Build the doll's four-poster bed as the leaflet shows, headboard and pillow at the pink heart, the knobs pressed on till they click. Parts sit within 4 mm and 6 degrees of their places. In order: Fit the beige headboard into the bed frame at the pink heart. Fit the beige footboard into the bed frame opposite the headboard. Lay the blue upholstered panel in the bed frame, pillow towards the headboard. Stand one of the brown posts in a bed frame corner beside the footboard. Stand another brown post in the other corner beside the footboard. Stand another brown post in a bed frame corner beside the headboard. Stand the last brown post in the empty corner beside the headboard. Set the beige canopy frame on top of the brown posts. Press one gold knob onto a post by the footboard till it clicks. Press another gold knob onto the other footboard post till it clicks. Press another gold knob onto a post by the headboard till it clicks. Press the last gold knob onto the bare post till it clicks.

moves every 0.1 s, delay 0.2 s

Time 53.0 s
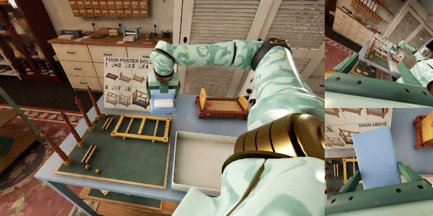C540 R504590374499594533600500503102e574534342 L381545202521514597593465485110e421586130 E452540

R527499515501518499500
R527499515500518499500
R527500514500518500500
R528500513500519500500
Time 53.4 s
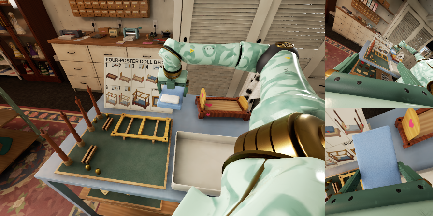C540 R515590381508594532597500475102e579536340 L381545202521514597593465485110e421586130 E452540

R528499513500519500500
R528499512500518500500
R528500511500518499500
R529500511500519499500
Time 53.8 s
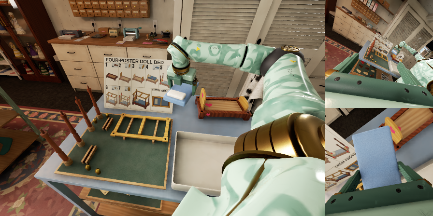C540 R527590387517594528586500449102e582538338 L381545202521514597593465485110e421586130 E452540

R529499510500518500500
R529499509500518500500
R529499509500518500500
R529499508500518500500
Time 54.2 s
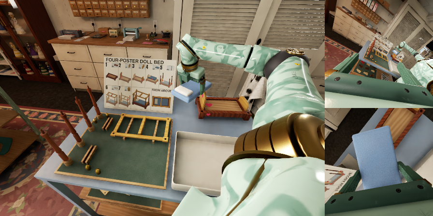C540 R540591391524594522569500427102e585539337 L381545202521514597593465485110e421586130 E452540

R529499507500518499500
R529500507500519499500
R529500507500519500500
R529499507500518500500
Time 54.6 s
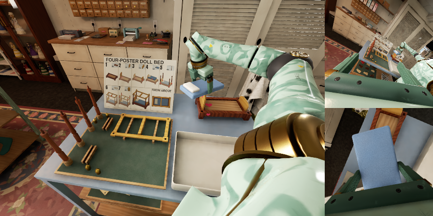C540 R552591395530594514546499411102e587540336 L381545202521514597593465485110e421586130 E452540

R530499506500518500500
R532500507500518499500
R535502508500518499500
R540507510501516500500
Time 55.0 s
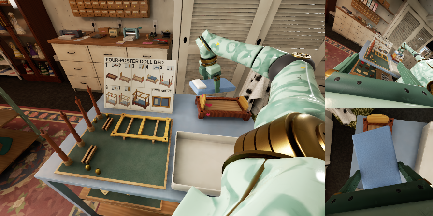C540 R566591398532594505519499402102e588541335 L381545202521514597593465485110e421586130 E452540

R543515512501514500500
R536528510500509499500
R523540507500503499500
R511546504
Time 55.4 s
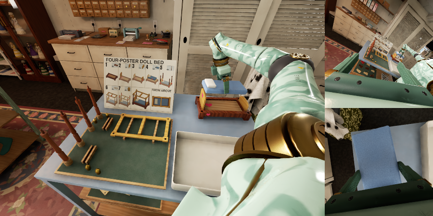C540 R583596402533594497496499400102e587541335 L381545202521514597593465485110e421586130 E452540

R503545501
R499536500
R498524499501500501500
R498511499
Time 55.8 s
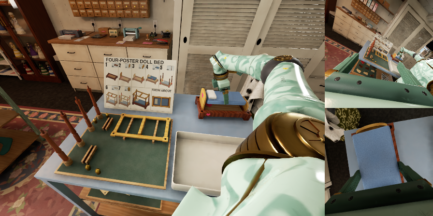C540 R588615404534594497494499400102e584543337 L381545202521514597593465485110e421586130 E452540

hold
hold
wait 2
R501500500500500499500
R503502500499500498500
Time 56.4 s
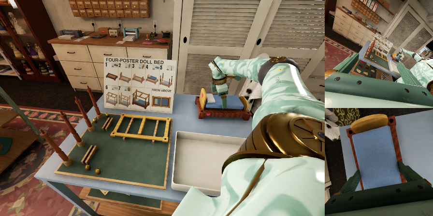C540 R587620403533594498494499400102e583545338 L381545202521514597593465485110e421586130 E452540

R504503500
R502503500
R500503499
R500503499
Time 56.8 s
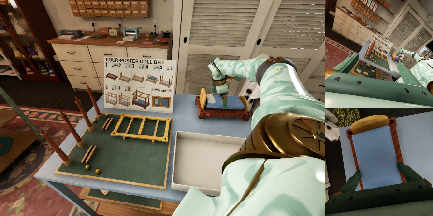C540 R588621404535594497494498400102e582545339 L381545202521514597593465485110e421586130 E452540

R500503500
R500503500
R500502500
R500502500
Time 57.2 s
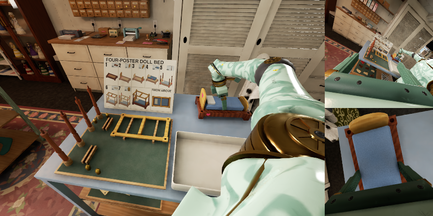C540 R588623404535594497494499400102e581545339 L381545202521514597593465485110e421586130 E452540

R500503499
R500503499
R500502500
hold
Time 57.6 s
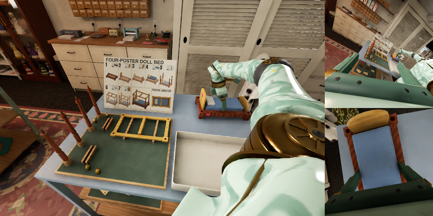C540 R588624403535594497494499400102e581546339 L381545202521514597593465485110e421586130 E452540

R500500500500500500500
hold
hold
hold
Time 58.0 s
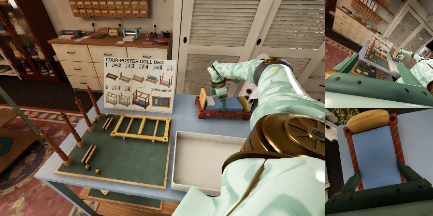C540 R588624404535593497494499400102e581546339 L381545202521514597593465485110e421586130 E452540

hold
hold
R500500500500500500510
hold
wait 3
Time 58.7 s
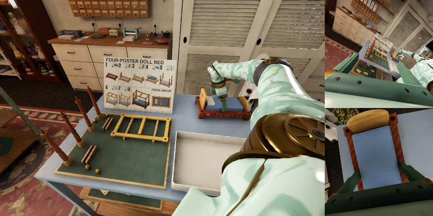C540 R588624404535593497494499400110e581546339 L381545202521514597593465485110e421586130 E452540

R500493499
R500484499
R498470499
R494458499
R485455498500497500500
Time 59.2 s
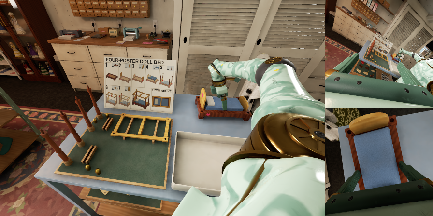C540 R588621403535593497494499400110e582545338 L381545202521514597593465485110e421586130 E452540

R473458497500494499500
R463465497500490499500
R458473496500485499500
R458482496499482498500
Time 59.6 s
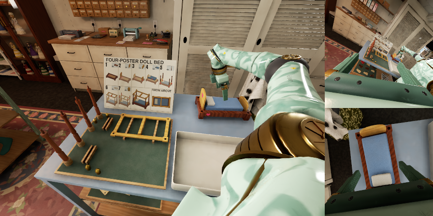C540 R581603403535594499499500400110e586542336 L381545202521514597593465485110e421586130 E452540

R460488497500482498500
R461491497500482499500
R462493497500482499500
R462494497500481499500
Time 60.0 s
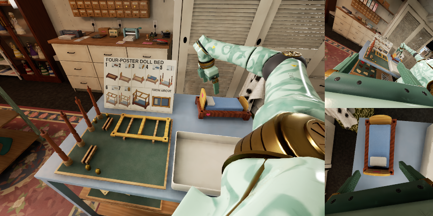C540 R563594402536593508524500403110e584540337 L381545202521514597593465485110e421586130 E452540

R462494497500481499500
R461493497501482500500
R461494497501482500500
R462494497500481499500e486493507
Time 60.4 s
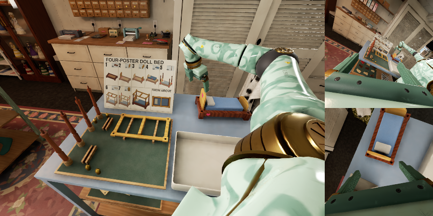C540 R547592401534592519550499413110e579539340 L381545202521514597593465485110e421586130 E452540

R461494497501481499500e484492507
R461493497501482500500e485492506
R461493496501482500500
R461493497501482500500
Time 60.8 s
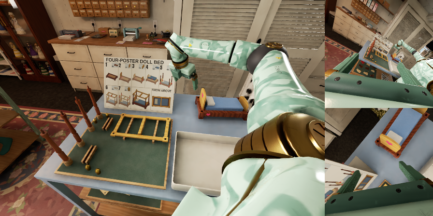C540 R529589399529591529572499431110e573536343 L381545202521514597593465485110e421586130 E452540

R461494497501482500500
R461494497501481500500
R461493496501481500500
R460493496501481500500
